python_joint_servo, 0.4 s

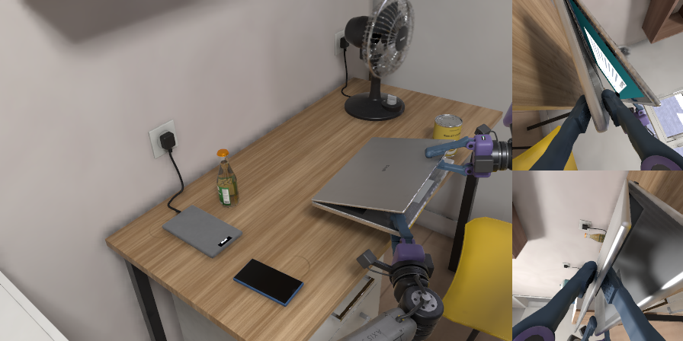R joints 86 108 -101 102 9 36 -15, 455 -532 144, 87 48 -11, -12 -1 -99, 5. L joints 66 -17 -100 81 -31 -52 5, 420 -333 93, 64 -77 6, -11 -2 99, 14. Torso joints 12. Camera 80 354 743, 61 -56 -56, -71 -69 -8
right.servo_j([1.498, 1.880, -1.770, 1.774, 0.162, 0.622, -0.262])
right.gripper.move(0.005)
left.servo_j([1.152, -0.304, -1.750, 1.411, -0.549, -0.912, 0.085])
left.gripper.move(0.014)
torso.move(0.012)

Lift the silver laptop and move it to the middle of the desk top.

right.servo_j([1.509, 1.881, -1.788, 1.773, 0.170, 0.620, -0.303])
right.gripper.move(0.000)
left.servo_j([1.148, -0.306, -1.762, 1.400, -0.569, -0.907, 0.083])
left.gripper.move(0.000)
